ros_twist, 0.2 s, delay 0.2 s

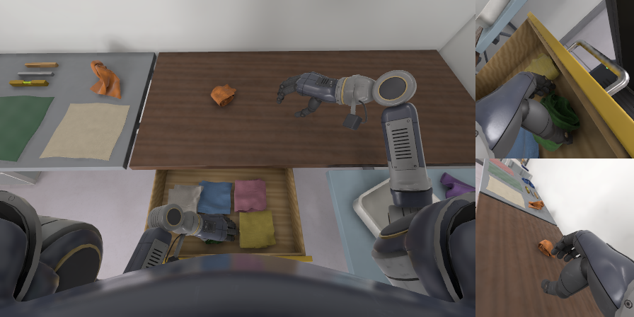R 481 -150 982, 21 33 -92, 49 78 39, 50, tips 15 14 124, 21 79 125, 4 80 125, -13 80 122, -28 82 109. L 159 70 697, 0 0 -100, 7 100 0, 90, tips 15 6 124, 22 -100 126, 4 -99 125, -12 -99 122, -27 -97 106. Base. Head 0 63. Camera 95 -1 1413, 45 0 -89, 0 -100 0

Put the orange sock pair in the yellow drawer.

right_twist: {linear: {x: 0.000, y: 0.000, z: 0.000}, angular: {x: 0.00, y: 0.00, z: 0.00}}
right_gripper: {position: 0.050}
right_thumb: {thumb_x: 0.000, thumb_y: 0.000, thumb_z: 0.000}
right_index: {index_x: 0.000, index_y: 0.000, index_z: 0.000}
right_middle: {middle_x: 0.000, middle_y: 0.000, middle_z: 0.000}
right_ring: {ring_x: 0.000, ring_y: 0.000, ring_z: 0.000}
right_little: {little_x: 0.000, little_y: 0.000, little_z: 0.000}
left_twist: {linear: {x: 0.003, y: 0.006, z: 0.002}, angular: {x: 0.00, y: 0.00, z: 0.00}}
left_gripper: {position: 0.096}
left_thumb: {thumb_x: 0.000, thumb_y: 0.000, thumb_z: 0.000}
left_index: {index_x: 0.000, index_y: 0.000, index_z: 0.000}
left_middle: {middle_x: 0.000, middle_y: 0.000, middle_z: 0.000}
left_ring: {ring_x: 0.000, ring_y: 0.000, ring_z: 0.000}
left_little: {little_x: 0.000, little_y: 0.000, little_z: 0.000}
cmd_vel: {linear: {x: 0.000, y: 0.000}, angular: {z: 0.00}}
head: {pan: 0.00, tilt: 0.00}
